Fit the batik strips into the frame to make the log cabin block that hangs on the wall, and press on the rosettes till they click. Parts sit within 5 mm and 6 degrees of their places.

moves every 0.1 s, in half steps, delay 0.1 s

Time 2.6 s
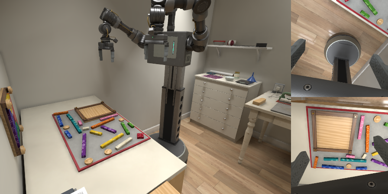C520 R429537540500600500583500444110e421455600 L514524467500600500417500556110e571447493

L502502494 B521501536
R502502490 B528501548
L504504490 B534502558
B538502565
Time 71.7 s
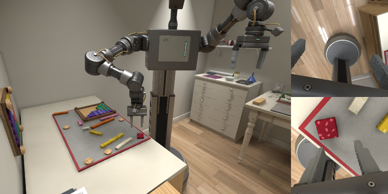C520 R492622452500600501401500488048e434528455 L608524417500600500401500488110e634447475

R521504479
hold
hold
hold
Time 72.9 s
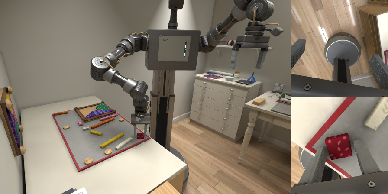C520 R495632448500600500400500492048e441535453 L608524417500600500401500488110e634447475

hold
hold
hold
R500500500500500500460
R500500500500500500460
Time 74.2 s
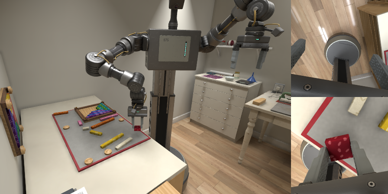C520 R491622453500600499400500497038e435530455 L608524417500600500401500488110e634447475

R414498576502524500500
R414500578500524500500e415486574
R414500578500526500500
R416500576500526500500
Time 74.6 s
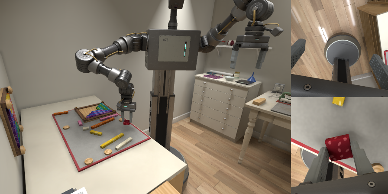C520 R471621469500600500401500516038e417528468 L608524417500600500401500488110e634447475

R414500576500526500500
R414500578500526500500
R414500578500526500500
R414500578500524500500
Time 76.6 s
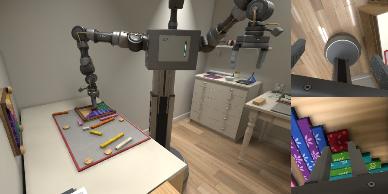C520 R402623528501600500438500579028e388493539 L608524417500600500401500488110e634447475

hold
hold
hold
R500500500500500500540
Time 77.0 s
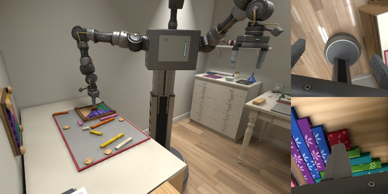C520 R402623528501600500438500579000e388493539 L608524417500600500401500488110e634447475

R500498502500500500540
R498498502500500500540
R498500502500498502530
hold
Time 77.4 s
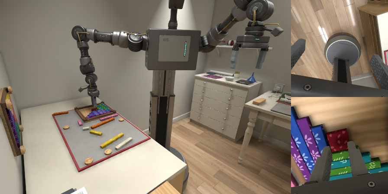C520 R402623529501600500438500579035e388492539 L608524417500600500401500488110e634447475

R500500500500500500500
hold
hold
hold
R502492468500506500486
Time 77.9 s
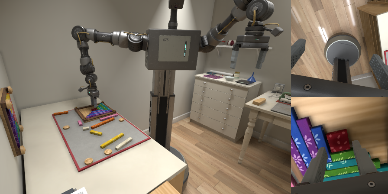C520 R402623529500600500438500578043e388492539 L608524417500600500401500488110e634447475

R507486434500512500500
R509488401500514500500
R511494387500516500500
R508498379500516500500
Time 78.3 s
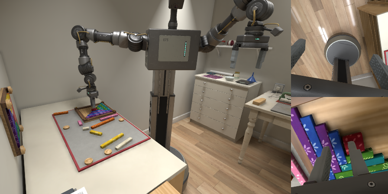C520 R403621518500600500443500582029e388493537 L608524417500600500401500488110e634447475

R508500379500516500500
R508500379500514500500
R510500379500514500500
R510502379500516502500
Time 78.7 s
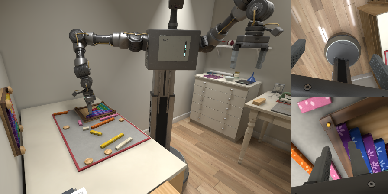C520 R405621494501600500452501588029e387501526 L608524417500600500401500488110e634447475

R510506381500516502500
R509510395500516500500
R506512418500514500500
R504508452
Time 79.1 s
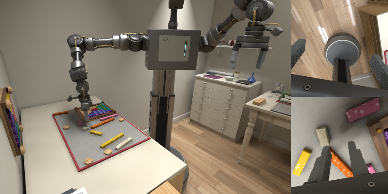C520 R407622473500600500460500592029e390510512 L608524417500600500401500488110e634447475

hold
hold
R500498502500500500500
hold
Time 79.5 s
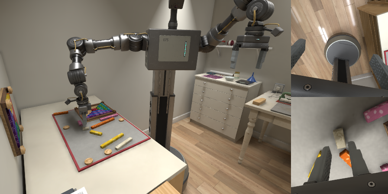C520 R408623465500600500465500594029e391512507 L608524417500600500401500488110e634447475

hold
R500528500
R500554502e509520476
R500556504
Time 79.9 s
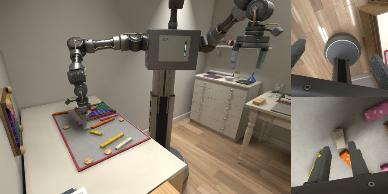C520 R408625464500600500465500594029e391513507 L608524417500600500401500488110e634447475

R500536498
R498518500
hold
hold
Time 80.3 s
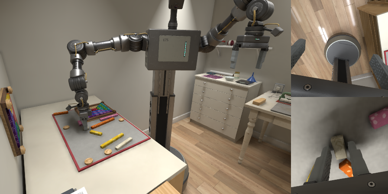C520 R408633465500600500465500594029e393517503 L608524417500600500401500488110e634447475

hold
hold
R500500500500500500471
hold
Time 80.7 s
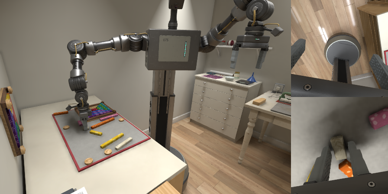C520 R408633465500600500465500594029e393517503 L608524417500600500401500488110e634447475

hold
hold
R500478504
R498444508
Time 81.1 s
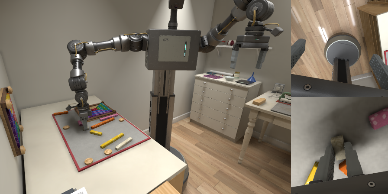C520 R408633465500600500465500594018e393517503 L608524417500600500401500488110e634447475

R495430528500512500500
R491444563500534500500
R486470591500552500500
R481488601500560500500
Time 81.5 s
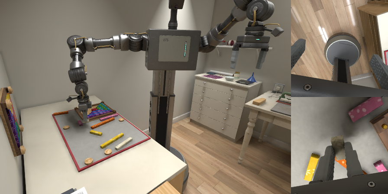C520 R407622470500600500474500597018e390510511 L608524417500600500401500488110e634447475

R481498603500562498500
R481500603500562498500
R483500605500560500500
R483500605500560500500
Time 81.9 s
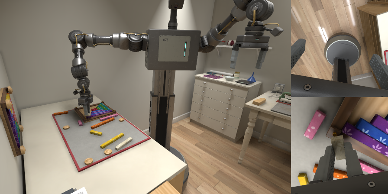C520 R403621491500600500516500599018e388502525 L608524417500600500401500488110e634447475

R483502605500560500500e501468558
R481504603500560500500e503470554
R482508595500560500500
R484512585500560500500
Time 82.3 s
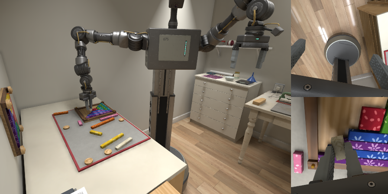C520 R398622514500600500559500580018e388495536 L608524417500600500401500488110e634446474

R489510557500548500500
R495504528
hold
R500500500500500500500
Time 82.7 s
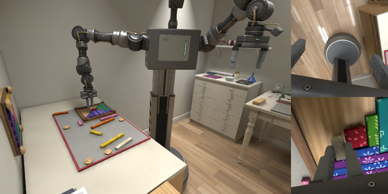C520 R396623524500600500579500562018e388493540 L608524417500600500401500488110e634446474

hold
R500500500
R502502500
R500510500
R500520498
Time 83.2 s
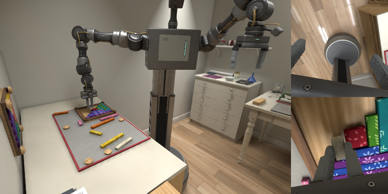C520 R396623524500600500579500562018e388493540 L608524417500600500401500488110e634446474

R500526498
R500526498e498520462
R504520502
R510512504
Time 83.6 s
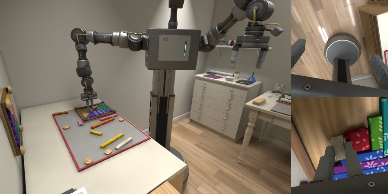C520 R396628523500600500579500562018e387497535 L608524417500600500401500488110e634446474

R508502500500500500500
hold
hold
hold
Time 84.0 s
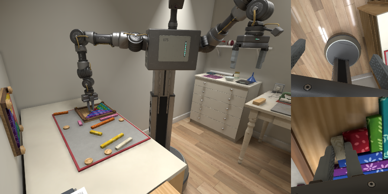C520 R397629524500600500579500562018e387498532 L608524417500600500401500488110e634447475

R500500500
R500500500500500500510
hold
hold
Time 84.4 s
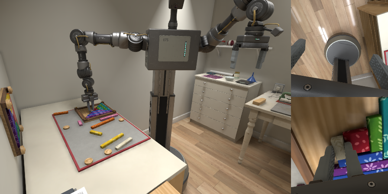C520 R397630523500600500579500562019e387498532 L608524417500600500401500488110e634447475

hold
R500486494
R499460484
R494450460500502500500
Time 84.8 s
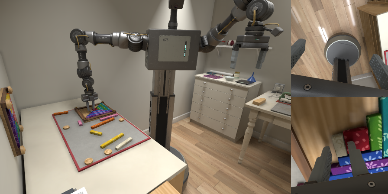C520 R397629523500600500579500562028e387497533 L608524417500600500401500488110e634447475

R491462432500504500500
R488482406500506500500
R483494393
R483502387500504500500
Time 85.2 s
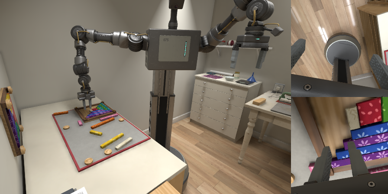C520 R396621509500600500580500560028e388494535 L608524417500600500401500488110e634447475

R483504387500506500500
R485506397500506500500
R488508412500506500500
R493510440
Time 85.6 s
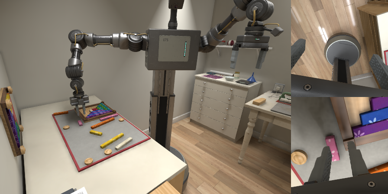C520 R392622487501600500582500557028e388501525 L608524417500600500401500488110e634447475

R497506470
hold
hold
hold
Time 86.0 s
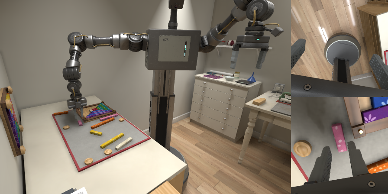C520 R392623481500600500583500556028e388505520 L608524417500600500401500488110e634447475

hold
hold
R500528500
R498554500500502500500
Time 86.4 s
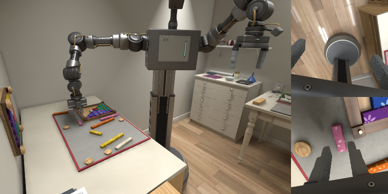C520 R392623481500600500583500556028e388505520 L608524417500600500401500488110e634447475

R500556500
R500536500
R500518500
hold
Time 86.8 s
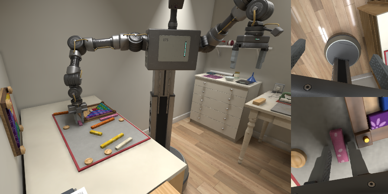C520 R392633481501600500583499555028e389510515 L608524417500600500401500488110e634447475

hold
hold
hold
R500500500500500500471
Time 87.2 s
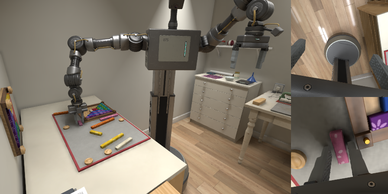C520 R392633481500600500583500555028e389511514 L608524417500600500401500488110e634447475

hold
hold
hold
R500480504
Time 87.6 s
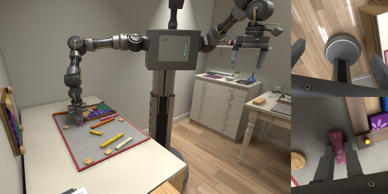C520 R392633481500600500583500555018e389511514 L608524417500600500401500488110e634447475

R500444506
R501428522500486500500
R506444546500460500500
R507470568500440500500
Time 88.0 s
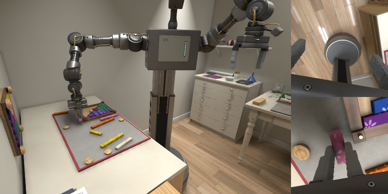C520 R391625483500600500582500557018e388505520 L608524417500600500401500488110e634447475

R508490576500434500500e496470546
R506498576500432500500
R508502576500432500500
R506500580500432500500
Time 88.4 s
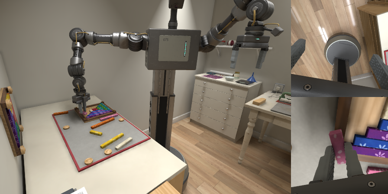C520 R393621498500600500545500589018e387498529 L608524417500600500401500488110e634446474

R508498578500432500500
R508498576500432500500
R508500578500432500500
R508502578500432500500
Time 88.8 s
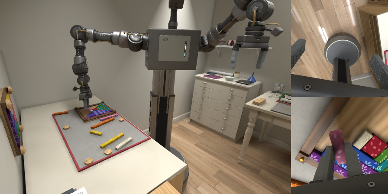C520 R394621514500600500499500600018e388493534 L608524417500600500401500488110e634446474

R508504578500432500500
R507508572500432500500
R505510562500432500500e500502504
R504510544500446500500
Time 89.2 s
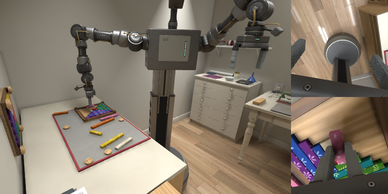C520 R395622529500600500454500589018e388490536 L608524417500600500401500488110e634446474

R501504522500470500500
hold
R500500500
hold
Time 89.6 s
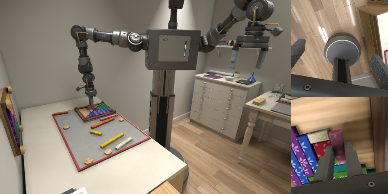C520 R395623533500600500438500579018e388491536 L608524417500600500401500488110e634447475

R500502500
R500510500
R502522498
R502528498e497528470
R502528500e497526472
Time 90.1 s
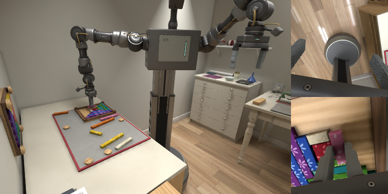C520 R395625533500600500438500579018e388493534 L608524417500600500401500488110e634447475

R506520498e499524476
R510510494e499512486
Re500504496
R504500500
